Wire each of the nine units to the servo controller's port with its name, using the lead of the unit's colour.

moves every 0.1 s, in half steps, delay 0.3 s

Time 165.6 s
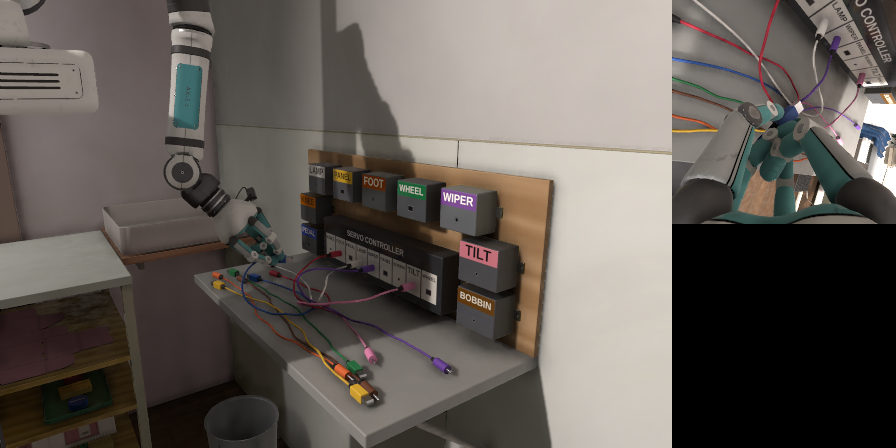C514 R469577496567573515527495404013t500486648i480506598m509514647r494511646l509503630e434429492

R563520540500464500500
R556522535501466499500
R548522529503472500500
R539518522503478500500
R530516516500484500500
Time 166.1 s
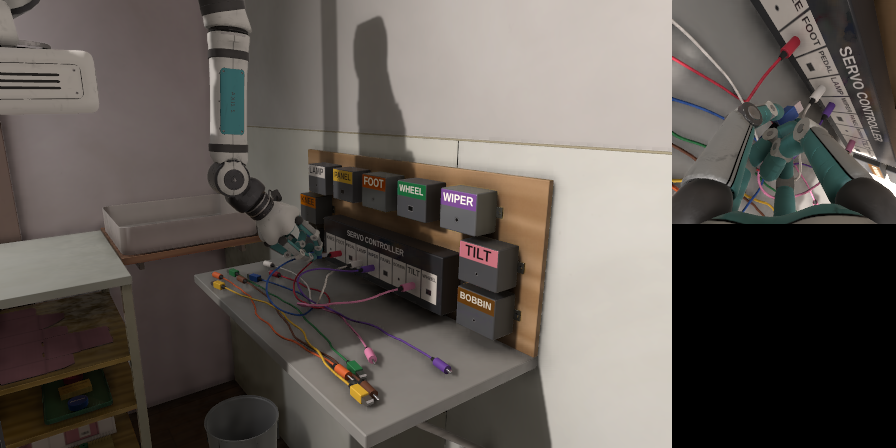C514 R488581508559572536557495418013t500486648i480506598m509514647r494511646l509503630e449434481

R521510511500492500500
R511508506
hold
hold
hold
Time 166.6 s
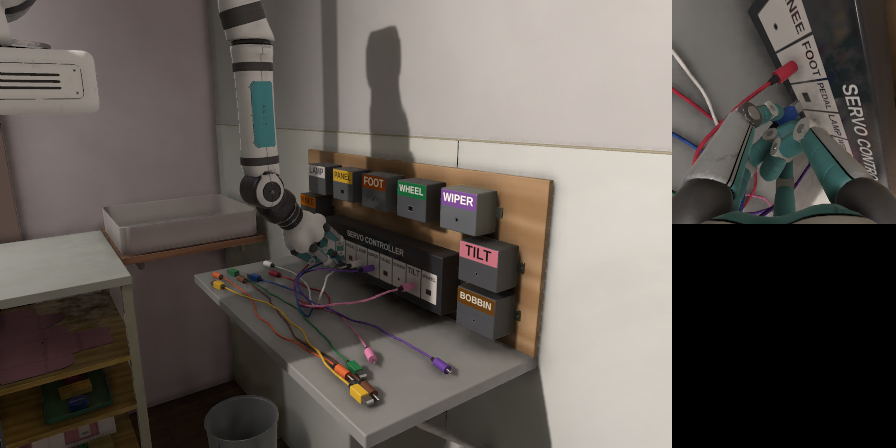C514 R496585514553572545569495428013t500486648i480506598m509514647r494511646l509503630e453439477

hold
hold
R500498497
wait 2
R510494502505498506500
R517490506509496513500
R517492504507498510500
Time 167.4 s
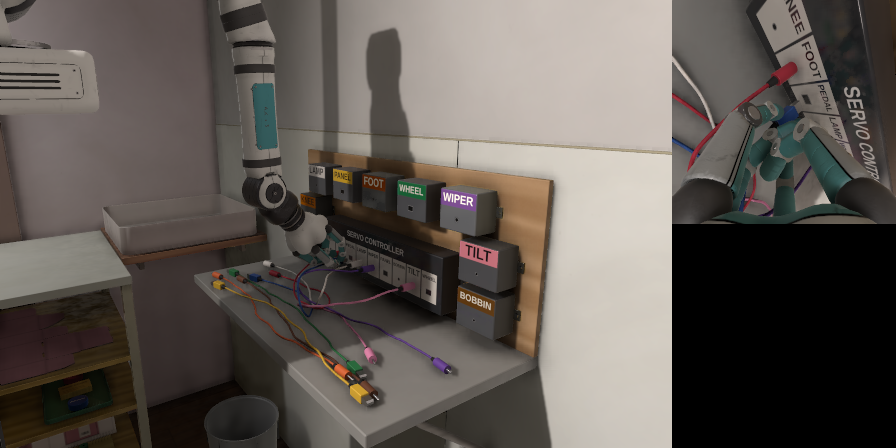C514 R497586514553572545569495428013t500486648i480506598m509514647r494511646l509503630e453440477

R508498500
R504502499
R504502499
R503500497504496496500
R503498500506494492500
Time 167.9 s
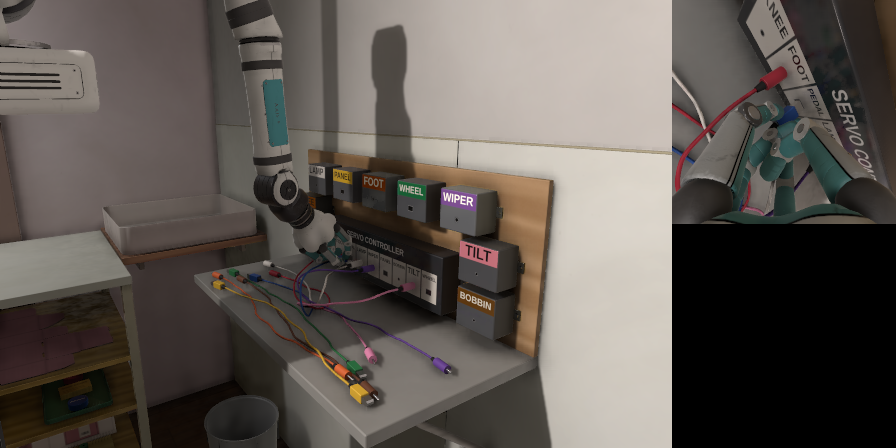C514 R500585516548573549570502429013t500486648i480506598m509514647r494511646l509503630e456439474

R508498503501498499500
R512496508497504506500
R512494508
R508496506499502501500
hold
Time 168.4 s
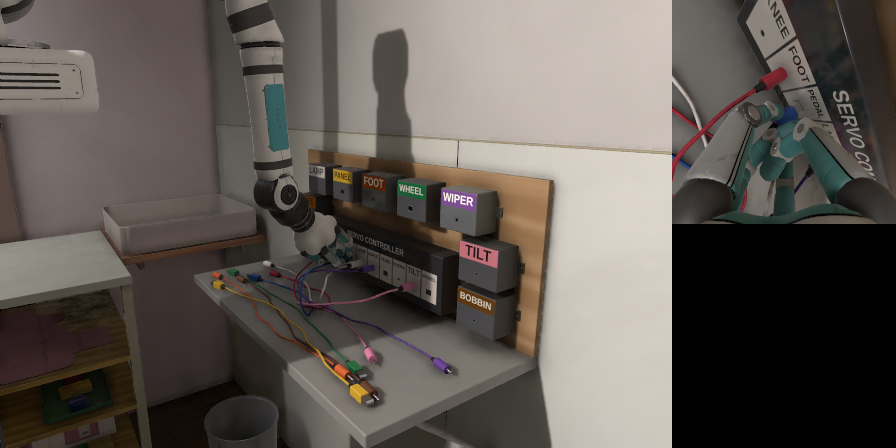C514 R501585516548572551571502430012t500486648i480506598m509513647r494511646l509503630e456440473

hold
R508496503
R510496505
R511496506
R512496508
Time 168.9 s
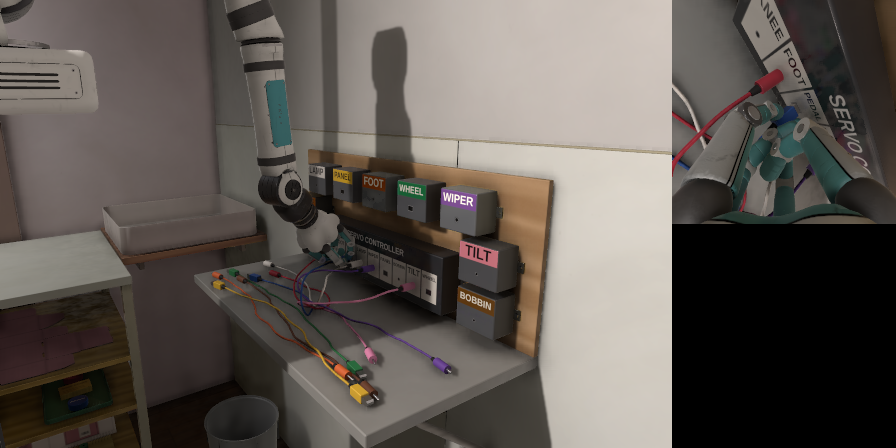C514 R501585516547574549570502429012t500486648i480506598m509513647r494511646l509503630e456439474

hold
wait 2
Rt500493501m503503500r498503500
hold
Rt500493501r498503500
Rt500493501m503504501r498504500
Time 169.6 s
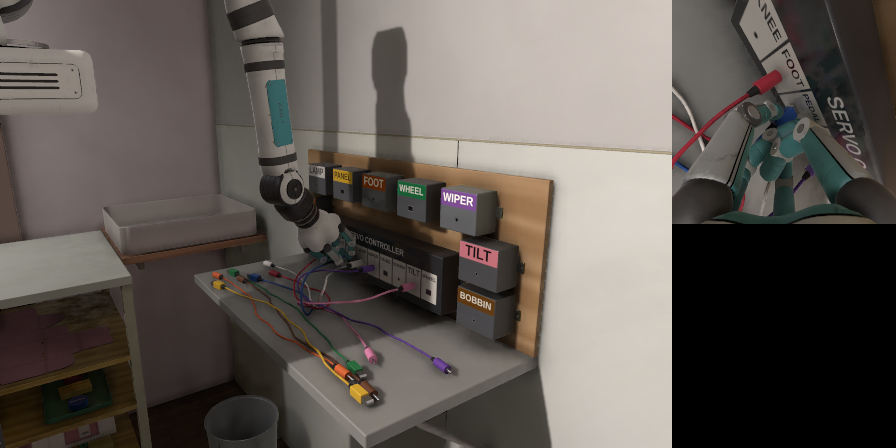C514 R502585517547574549570502429012t500485648i480506598m508513647r493510646l509503630e456440474

Rt500497500m504504501
Rt500500499m505504502r499504500
Rt500503498m507505503r499504500
Rt500503498m508505503r498504500
Rt500502499m509505503r497505501
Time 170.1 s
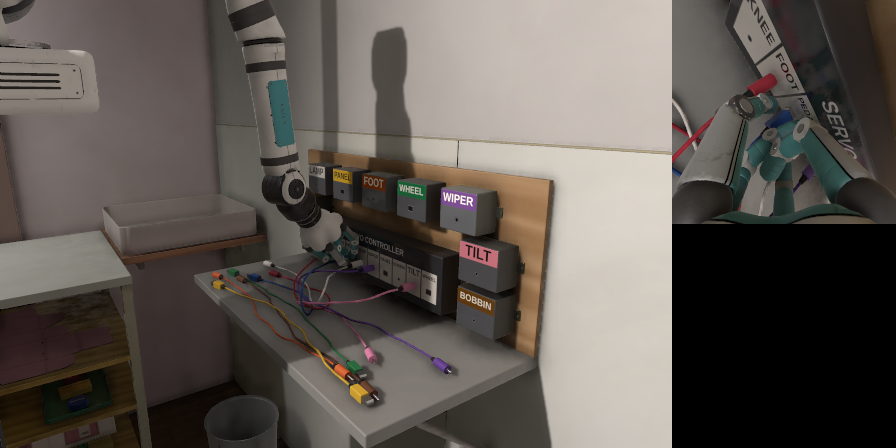C514 R503585518547573549570502429022t500475650i480506598m509514645r491513645l509503630e456440474

R503498497t500500501m509504503r495506503
Rt500499501m509503503r494506504
Rr494506504
Rm509503503r493506503
R501498499499506501500r494505503
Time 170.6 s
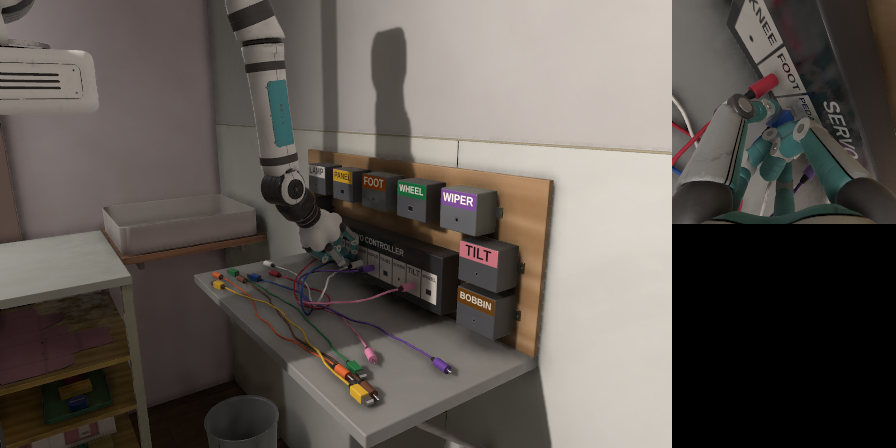C514 R503585518547573549570502429022t500479648i480506598m510516646r491515644l509503630e456440474

R497500497494518505500r494506503
R493502495490526509500m508504503r496506503
R489504494488530511500m505505503r499505502
R487502495490526509500m500506502r502500500
Rt500501500m495503500r503497499
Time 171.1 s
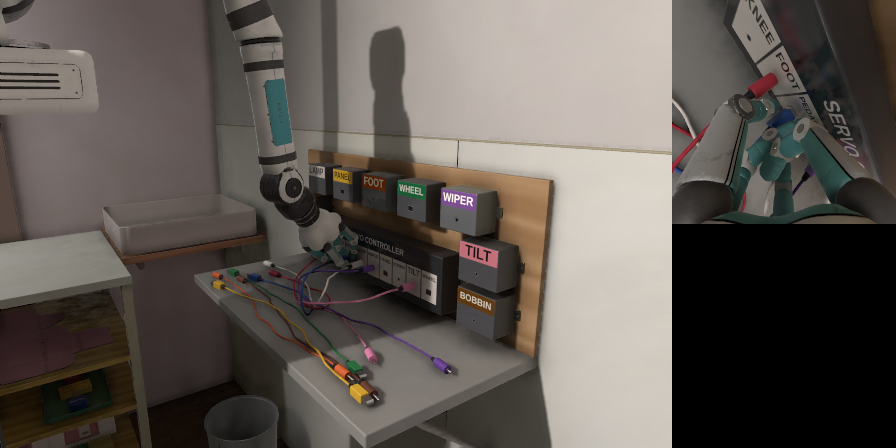C514 R502586517549576542563502423028t500478649i480506598m514514647r485518647l509503630e453438477

Rt500504498m495499498
Rt500505498m497497498r502497499
hold
Rt500506500m499496500r502497500
Rt500513493m498497500r505493496
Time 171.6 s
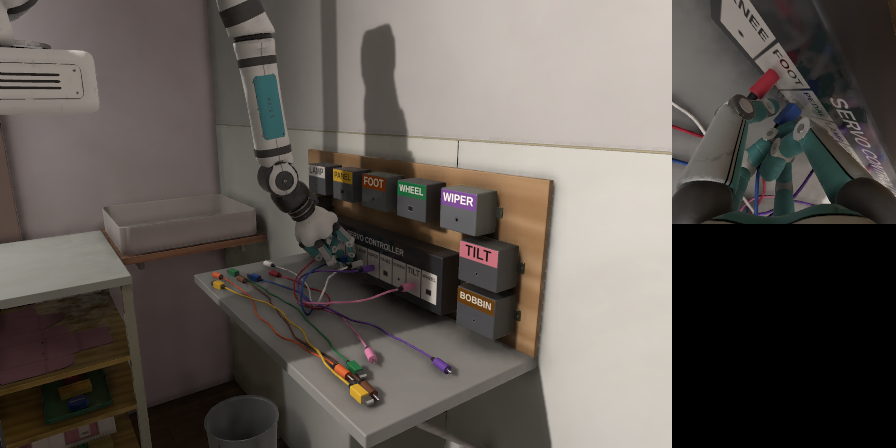C514 R501586517550581531552500415028t500480648i480506598m513519648r487518647l509503630e450437480

Rt500513492m498497500
Rt500515490m498497500r504493496
Rt500514490m498497500r503493496
Rt500514490
Rm498497500r503492496
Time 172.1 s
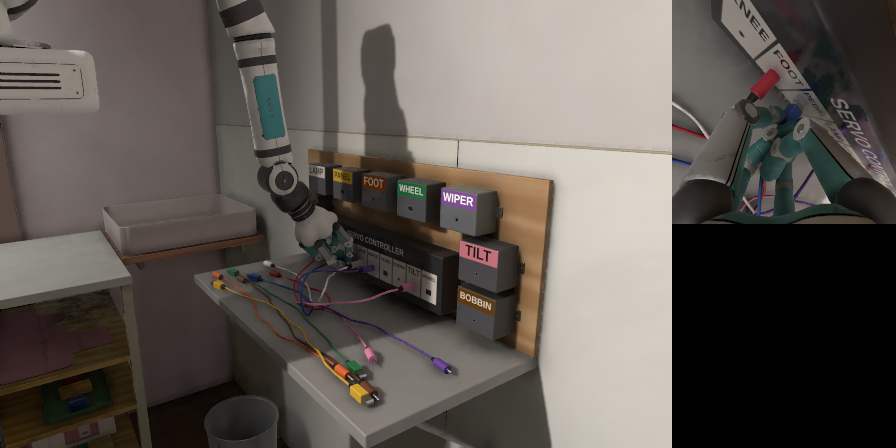C514 R501586517550581531552500415016t500488644i480506598m511515647r491515646l509503630e450437480

hold
Rm498496500
Rm498495499
hold
hold
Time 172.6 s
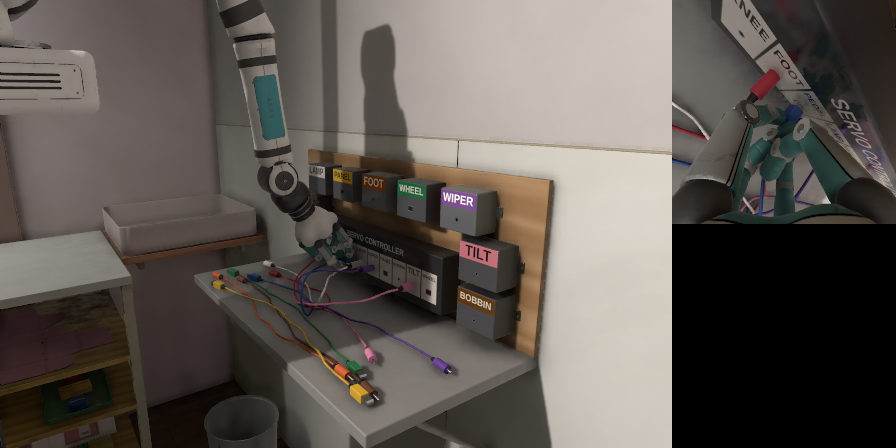C514 R501587517551581531552500415015t500489644i480506598m510515649r491515645l509503630e450437480

R501496499
R501496501
R504496504500500500500
R508496506
R512496508
R514496509m500495499
R515494511
R518494511
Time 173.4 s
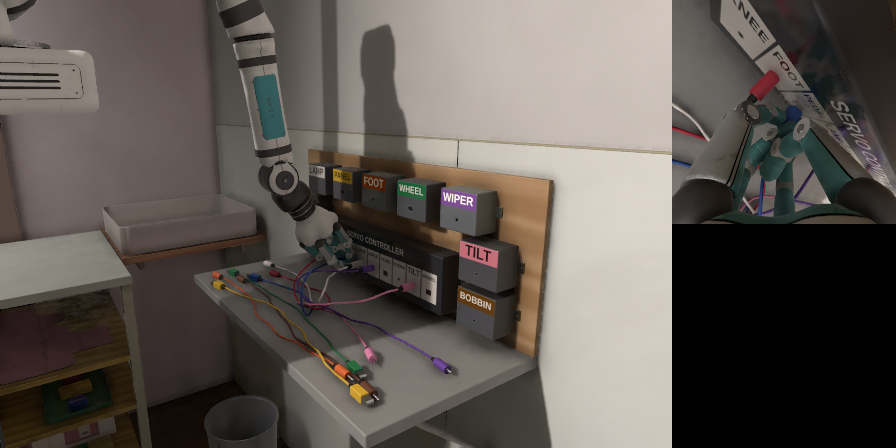C514 R501587517550581530552500414015t500490643i480506598m509515649r490515645l510503629e450437480

R518494511
hold
hold
Rt500522488m491485491r506490497l499500502
Rt500525482m491484490r507489495l498500502
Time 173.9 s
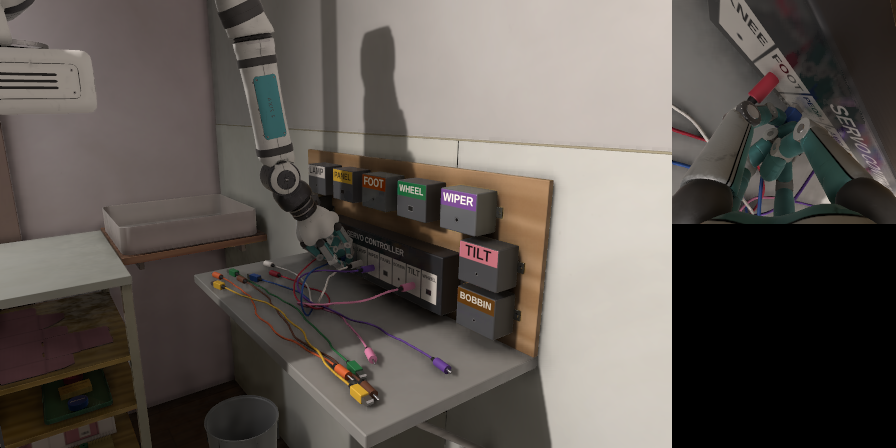C514 R501587518550582530552499414015t500490643i480506598m508515650r489516646l510503629e450438480

Rr507489495l497499503
hold
Rm493483491l497498503
Rl496497503
Rl496496504
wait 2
R522494512
R526492517
R529492520
